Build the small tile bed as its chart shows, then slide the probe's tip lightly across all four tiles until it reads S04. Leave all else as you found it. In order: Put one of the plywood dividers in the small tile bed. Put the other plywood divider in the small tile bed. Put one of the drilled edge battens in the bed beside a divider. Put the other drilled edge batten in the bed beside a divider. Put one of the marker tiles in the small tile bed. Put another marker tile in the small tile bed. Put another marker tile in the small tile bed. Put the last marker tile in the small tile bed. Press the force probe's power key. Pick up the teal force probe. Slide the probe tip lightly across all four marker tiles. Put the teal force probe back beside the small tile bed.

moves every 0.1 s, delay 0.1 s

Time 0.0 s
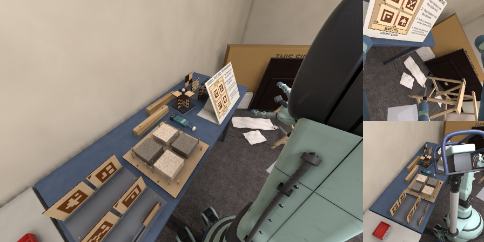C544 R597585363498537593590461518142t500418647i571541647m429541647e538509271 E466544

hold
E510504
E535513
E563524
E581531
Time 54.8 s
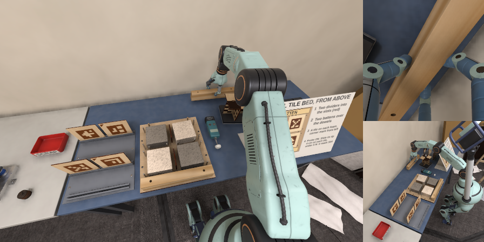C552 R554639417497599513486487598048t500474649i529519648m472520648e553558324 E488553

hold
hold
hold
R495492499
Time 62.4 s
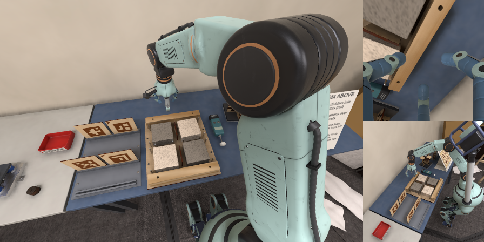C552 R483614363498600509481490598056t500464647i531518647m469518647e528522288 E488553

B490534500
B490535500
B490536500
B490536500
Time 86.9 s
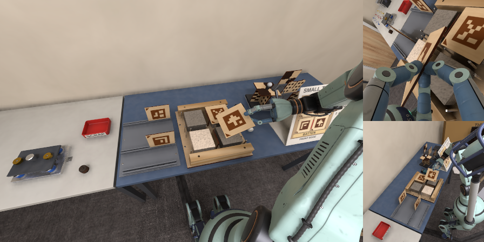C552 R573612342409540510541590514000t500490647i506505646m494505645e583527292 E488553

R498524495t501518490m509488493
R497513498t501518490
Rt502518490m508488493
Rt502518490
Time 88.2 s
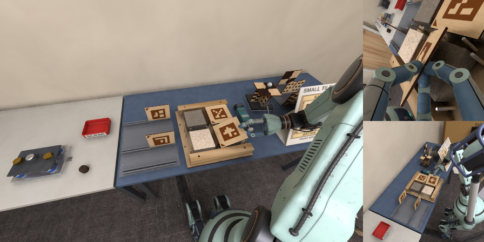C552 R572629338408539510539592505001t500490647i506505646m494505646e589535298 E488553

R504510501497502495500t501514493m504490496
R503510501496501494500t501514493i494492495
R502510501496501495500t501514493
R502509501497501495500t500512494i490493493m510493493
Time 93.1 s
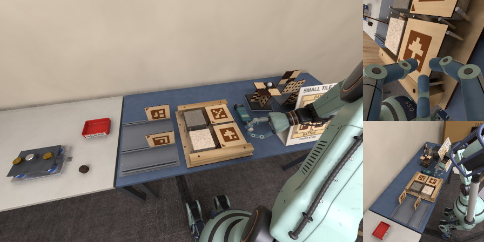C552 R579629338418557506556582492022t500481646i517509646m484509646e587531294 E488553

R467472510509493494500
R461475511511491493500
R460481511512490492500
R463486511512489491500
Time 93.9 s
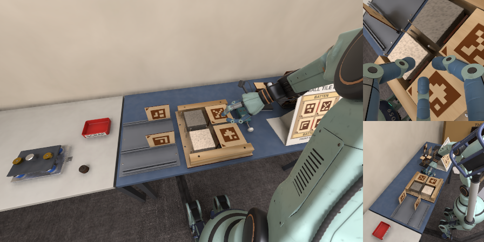C552 R550614346432573505570563534027t500478646i519511647m481511647e562516282 E488553

R465492511510487491500
R465492510510487492500
R465492510510486492500
R466492510510486491500
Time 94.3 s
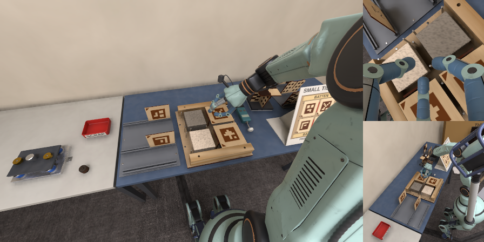C552 R535611351441581503568547556027t500478646i519511647m481511647e555513278 E488553

R466492510509486491500
R466493510508485492500
R465493510508485492500
R465493510507485492500
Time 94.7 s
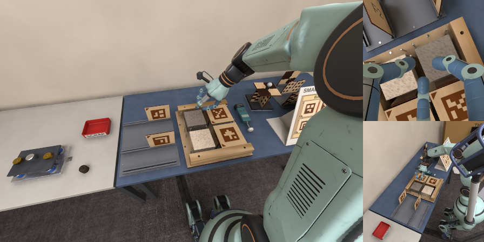C552 R520608355452588502558530576027t500478646i519511647m481511647e550512276 E488553

R465493510507484492500
R465494510506484492500
R465494510506484492500
R466495510505484492500
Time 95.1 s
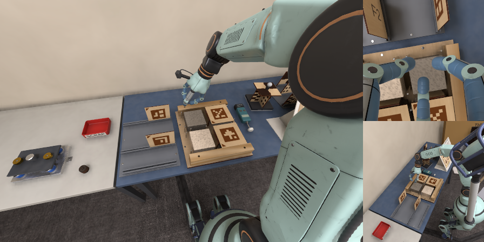C552 R505606359463593501541516590027t500478646i519511647m481511647e545514279 E488553

R465495510505484492500
R465495510505484492500
R465495509504483492500
R465497510503483492500
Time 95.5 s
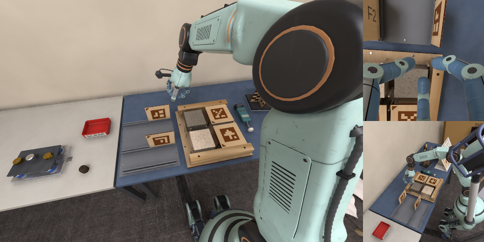C552 R491604364475597500519505598027t500478646i519511647m481511647e538518285 E488553

R465500510503483492500
R466504510502483493500
R467510509502484493500
R472519508501487494500
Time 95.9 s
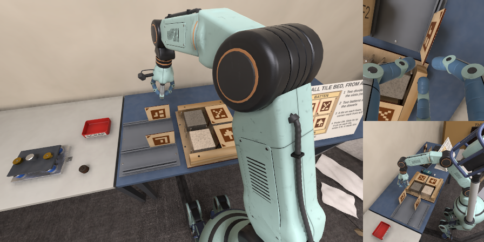C552 R476604368487599498493501600027t500478646i519511647m481511647e528526293 E488553

R479525506501490496500
R488526504501494498500
R495522502501497499500
R499512500
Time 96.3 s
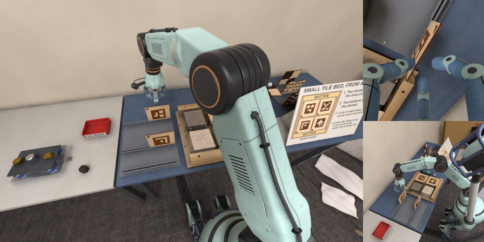C552 R469614370493600498481501598027t500478646i519511647m481511647e520534299 E488553

hold
R500500500
hold
R500501500
R500506500
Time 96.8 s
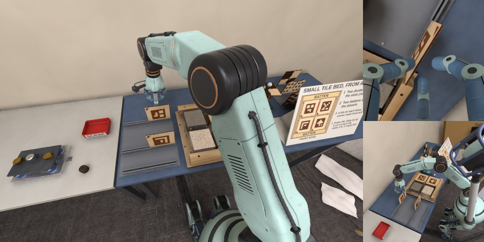C552 R469617370493600498480500598027t500478646i519511647m481511647e519535300 E488553

R500512500
R500514500
R500514500
R500513500
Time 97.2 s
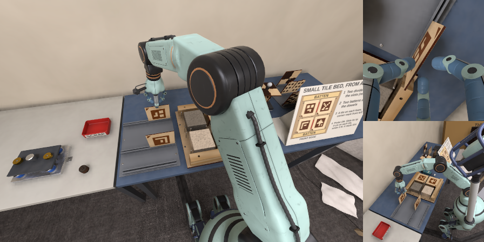C552 R469621370493600498480500598027t500478646i519511647m481511647e519536300 E488553

R500511500
R500506500
hold
hold
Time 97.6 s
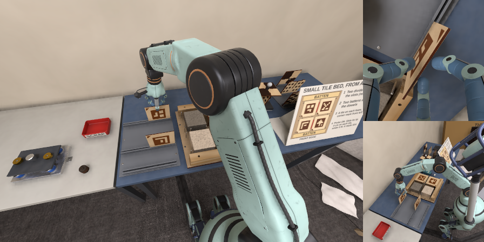C552 R469625370493600498480500598027t500478646i519511647m481511647e518537301 E488553

R500500500t500504500i496498500m504498500
hold
Rt500504500i496497500m504498500
Rt500504500i496497500m504497500
Rt500504500i496497500m504497500
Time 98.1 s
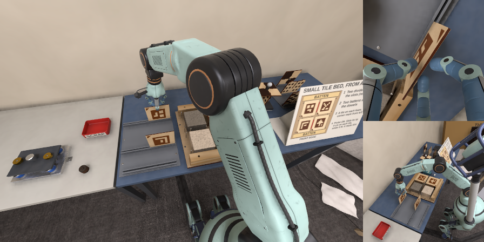C552 R469625370493600498480500598020t500482646i516509647m485509647e518537301 E488553

Rt500504500i495498500m504497500
Rt500504500i495498500m505498500
Rt500504500i495498500m505498500
Rt500505500i495497500m505497500
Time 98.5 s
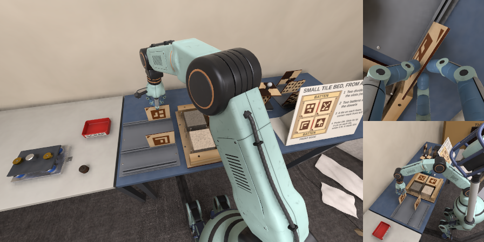C552 R469625370493600498480500598009t500487646i511506647m489506647e518537301 E488553

Rt500499500i495497500m505497500
Rt500501499i499498499m504497499
Rt500506496i494495495m507495495
Rt500512494i488492491m512492491
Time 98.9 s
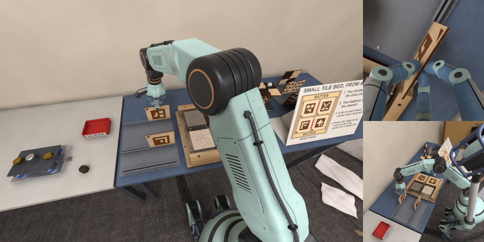C552 R469625370493600498480500598004t500487647i507505647m493505648e518537301 E488553

Rt500515493i484490489m515491489
R500499500m515491489
R500494500
R500488500
R500484500
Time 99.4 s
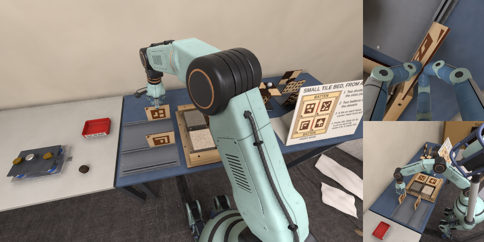C552 R469624370493600498480500598000t500489646i506504646m495504646e519537301 E488553

R500483500
R500484500
R500486500
R500492500
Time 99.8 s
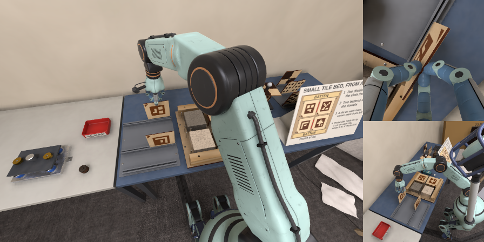C552 R469617370493600498480500598000t500489646i506504646m495504646e519535300 E488553

R500497499
hold
R500500500
R501498500
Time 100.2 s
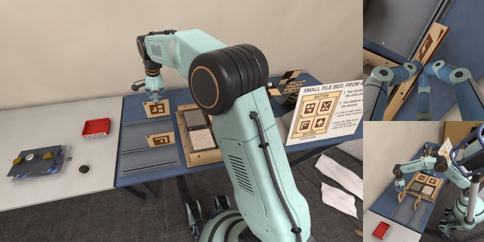C552 R468615370493600498480500598000t500489646i506504646m495504646e519535299 E488553

R502490500500499499500
R504482499500497498500
R506479497500494496500
R507480496501491493500
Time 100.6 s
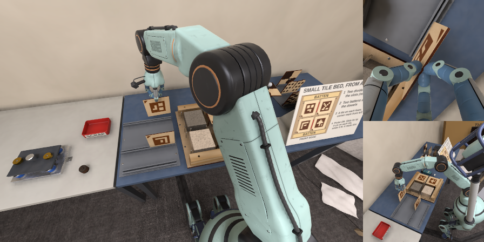C552 R470610370495600498477501597000t500489646i506504646m495504646e520534299 E488553

R508485496501488491500
R508490496501486489500
R509494497500485488500
R508496497499485487500
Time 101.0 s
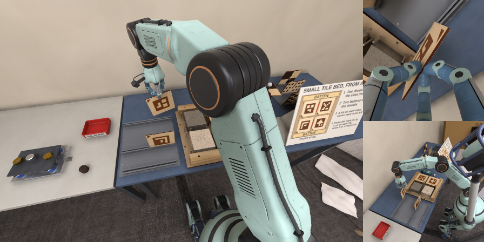C552 R474604368509600500460503592000t500489646i506504646m495504646e518533297 E488553

R508498496499485487500
R508499496498486488500
R508500496497486488500
R508500497497486488500
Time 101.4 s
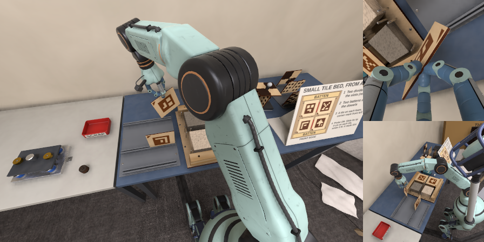C552 R478603367527596502442515580000t500489646i506504646m495504646e515535297 E488553

R508500497497486488500
R508501496496486487500
R508502496495486487500
R508502497494487487500
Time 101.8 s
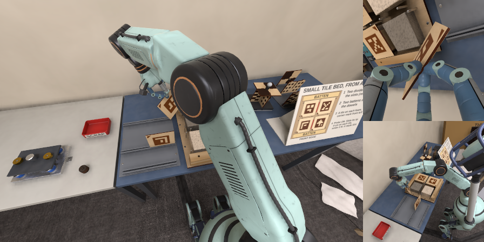C552 R482603365543590504430530565000t500489646i506504646m495504646e512537297 E488553

R509502496494487487500
R509502496493487487500
R508503496493488487500
R508503497493489487500
